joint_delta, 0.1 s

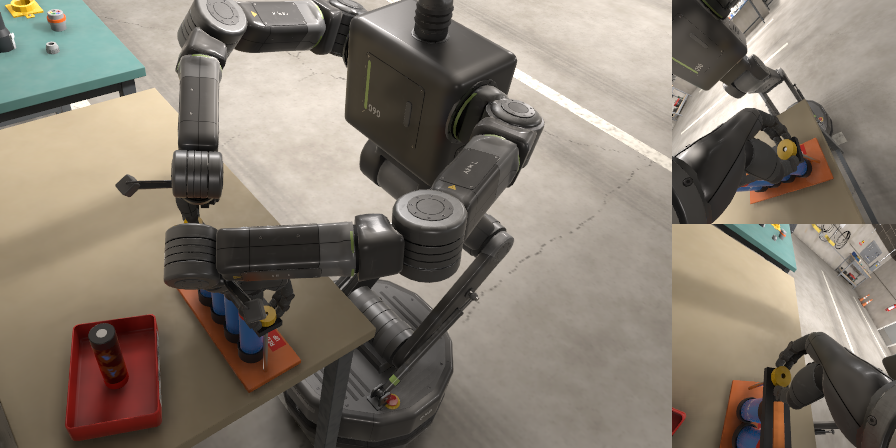R joints 109 -1 -117 66 112 -110 173, 486 -62 176, 1 -1 -100, -41 -91 0, 27, tips 10 24 124, 24 63 125, 7 68 125, -10 43 56, -22 42 51. L joints 98 23 -100 58 123 -113 -136, 494 184 175, 0 0 -100, 100 9 0, 26, tips 20 -28 124, 23 -69 125, 5 -69 125, -10 -43 56, -22 -42 51. Torso joints 271. Base. Camera 805 651 925, -49 -52 -69, -78 62 9

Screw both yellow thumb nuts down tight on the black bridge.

R505500498501507500498506t501497500i500506500m500505500r500500501l500499501 L504500497502504499500507t498506500i500495500m500495500r500500501l500500500 B500500500
